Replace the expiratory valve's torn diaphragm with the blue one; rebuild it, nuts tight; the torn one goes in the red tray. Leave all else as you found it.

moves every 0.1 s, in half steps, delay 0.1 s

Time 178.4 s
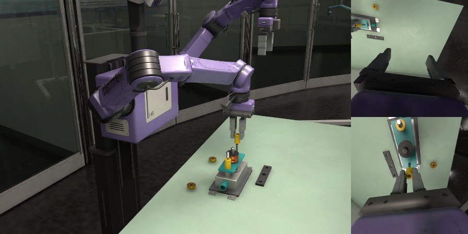C520 R554617510500600500410500544019e482547470 L590556575500600500548500588094e548533641

R500516500
R499516499
R499516499
R500516500
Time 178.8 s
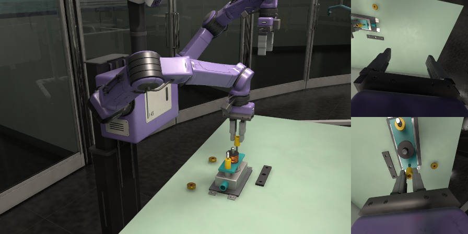C520 R554620510500600500410500544019e482548469 L590556575500600500548500588094e548533641

R500516500
R500516500
R499516501
R499516501e504512493
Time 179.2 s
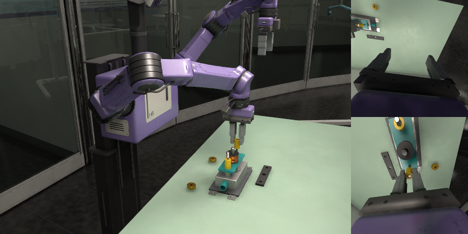C520 R554622510500600500410500544019e483549469 L590556575500600500548500588094e548533641

R499516501
R500516500
R500514500
R500516500
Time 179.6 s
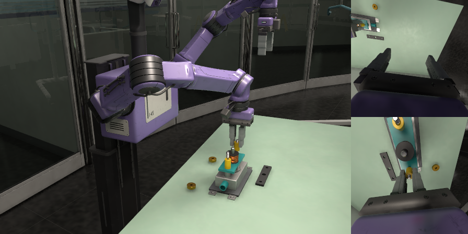C520 R554624510500600500410500544019e484550468 L590556575500600500548500588094e548533641

R500516500
R500516500
R500514500
R500514500
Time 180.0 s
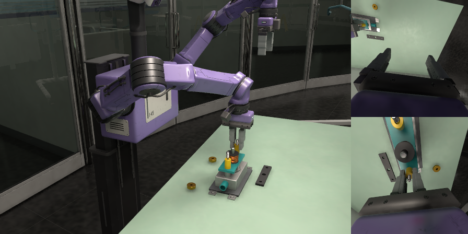C520 R554627510500600500410500544019e484551468 L590556575500600500548500588094e548533641

hold
hold
hold
hold
R500500500500500500516
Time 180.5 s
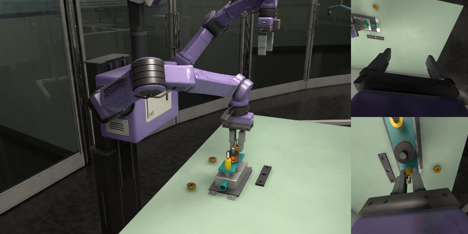C520 R554628510500600500410500544019e485552468 L590556575500600500548500588094e548533641

hold
hold
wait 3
R500476500
R501452499
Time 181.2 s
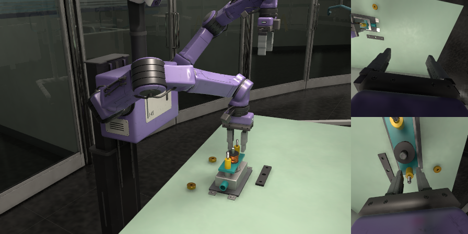C520 R554628510500600500410500544035e485552468 L590556575500600500548500588094e548533641

R509424497
R521412494500500500521e495476515
R553420486
R583444477
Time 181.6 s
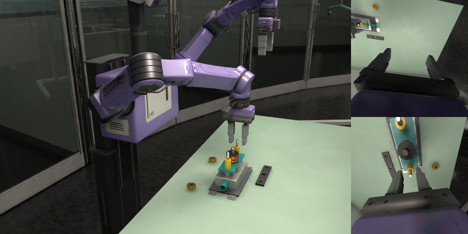C520 R555620510500600500410500544043e483548469 L590556575500600500548500588094e548533641

R601486473
R603528472
R586570477e564560527
R566604482e556570516
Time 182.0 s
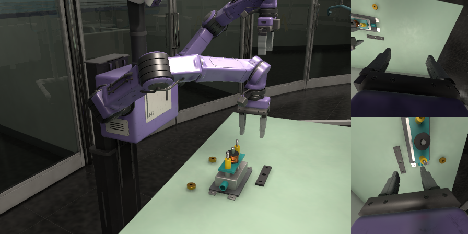C520 R567614507499600500410499544056e490550475 L590556575500600500548500588094e548533641

R543626487e545572504
R527636491e535570500
R516624496
R509604497
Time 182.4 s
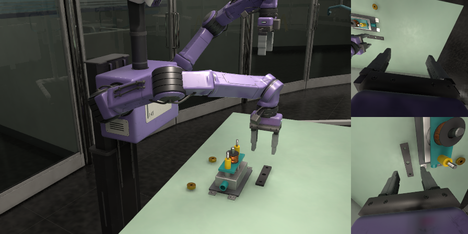C520 R576632504499600500410499544056e499563477 L590556575500600500548500588094e548533641

R503570500
hold
hold
hold
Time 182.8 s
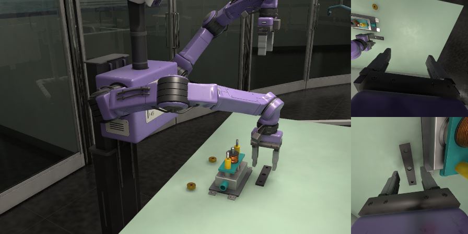C520 R577643504500600500410500544056e500566477 L590556575500600500548500588094e548533641

hold
hold
R500518500500500500490
R500534500
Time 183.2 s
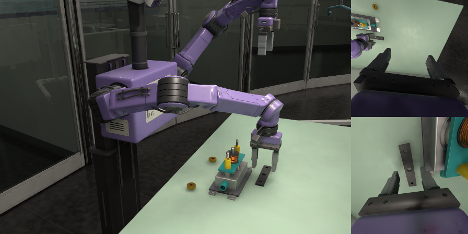C520 R577644504500600500410500544051e501567477 L590556575500600500548500588094e548533641

R500546500
R500542500
R500532500
hold
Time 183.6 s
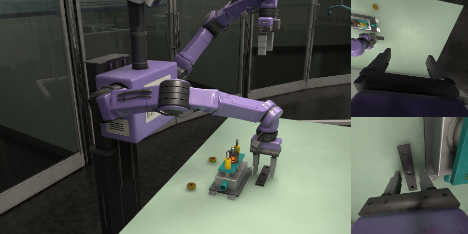C520 R577650504500600500410500544046e501569477 L590556575500600500548500588094e548533641

hold
hold
hold
R499500499500500500474
hold
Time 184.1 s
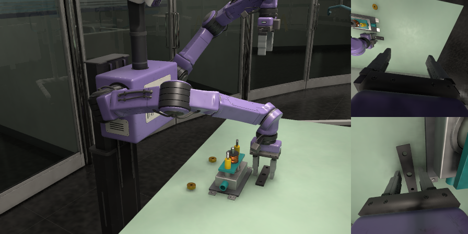C520 R577651504500600500410500544046e502570477 L590556575500600500548500588094e548533641

hold
R500500500
R500496500
R500474500
R499446501500500500504e489478494
